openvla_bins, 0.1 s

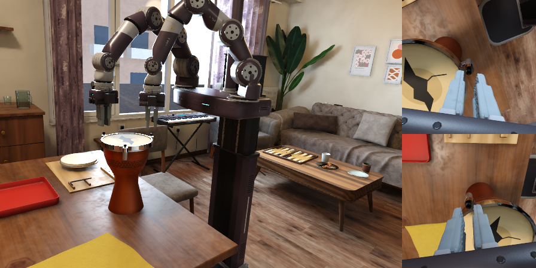R -368 -44 1084, -8 97 24, 61 -14 78, 17. L -194 -39 1119, -7 97 25, 99 3 16, 18. Base. Camera 575, 8 -97 -24

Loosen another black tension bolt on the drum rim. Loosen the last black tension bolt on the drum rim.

128 129 128 128 128 128 45 128 129 128 128 128 128 48 128 128 128
